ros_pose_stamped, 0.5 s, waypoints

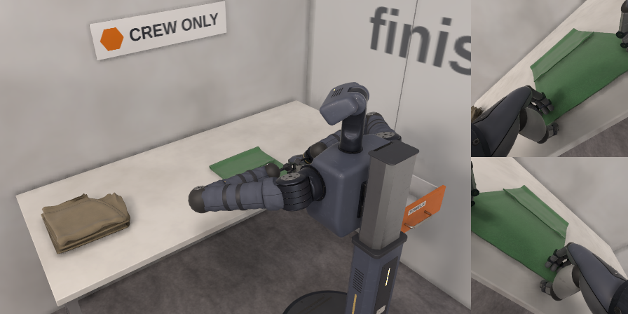R 449 -122 817, 10 1 -99, 99 3 10, 26, tips 15 26 124, 21 68 126, 4 68 125, -13 68 121, -27 71 109. L 443 102 817, 10 0 -99, -99 1 -10, 26, tips 15 -27 124, 21 -68 126, 4 -68 125, -13 -69 122, -28 -70 109. Base. Camera -731 952 1877, 72 -46 -51, -56 -83 -4
right_pose: {position: {x: 0.4485, y: -0.1217, z: 0.8168}, orientation: {x: 0.696, y: 0.716, z: 0.037, w: 0.034}}
right_gripper: {position: 0.0263}
right_thumb: {thumb_x: 0.0151, thumb_y: 0.0264, thumb_z: 0.1241}
right_index: {index_x: 0.0209, index_y: 0.0679, index_z: 0.1258}
right_middle: {middle_x: 0.0039, middle_y: 0.0675, middle_z: 0.1250}
right_ring: {ring_x: -0.0125, ring_y: 0.0682, ring_z: 0.1215}
right_little: {little_x: -0.0275, little_y: 0.0707, little_z: 0.1093}
left_pose: {position: {x: 0.4429, y: 0.1019, z: 0.8167}, orientation: {x: -0.703, y: 0.709, z: -0.036, w: 0.037}}
left_gripper: {position: 0.0255}
left_thumb: {thumb_x: 0.0149, thumb_y: -0.0271, thumb_z: 0.1240}
left_index: {index_x: 0.0210, index_y: -0.0676, index_z: 0.1258}
left_middle: {middle_x: 0.0038, middle_y: -0.0676, middle_z: 0.1252}
left_ring: {ring_x: -0.0129, ring_y: -0.0687, ring_z: 0.1216}
left_little: {little_x: -0.0276, little_y: -0.0703, little_z: 0.1094}
base: {forward: 0.0000, left: 0.0000, turn_left: 0.000}

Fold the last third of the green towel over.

right_pose: {position: {x: 0.4521, y: -0.1223, z: 0.8147}, orientation: {x: 0.696, y: 0.716, z: 0.043, w: 0.040}}
right_gripper: {position: 0.0000}
right_thumb: {thumb_x: 0.0173, thumb_y: 0.0542, thumb_z: 0.1142}
right_index: {index_x: 0.0199, index_y: 0.0510, index_z: 0.1206}
right_middle: {middle_x: 0.0040, middle_y: 0.0604, middle_z: 0.1228}
right_ring: {ring_x: -0.0125, ring_y: 0.0611, ring_z: 0.1215}
right_little: {little_x: -0.0275, little_y: 0.0637, little_z: 0.1093}
left_pose: {position: {x: 0.4459, y: 0.1021, z: 0.8144}, orientation: {x: -0.703, y: 0.710, z: -0.035, w: 0.037}}
left_gripper: {position: 0.0000}
left_thumb: {thumb_x: 0.0175, thumb_y: -0.0528, thumb_z: 0.1152}
left_index: {index_x: 0.0200, index_y: -0.0518, index_z: 0.1207}
left_middle: {middle_x: 0.0038, middle_y: -0.0604, middle_z: 0.1229}
left_ring: {ring_x: -0.0129, ring_y: -0.0617, ring_z: 0.1216}
left_little: {little_x: -0.0276, little_y: -0.0633, little_z: 0.1094}
base: {forward: -0.0002, left: 0.0000, turn_left: 0.000}
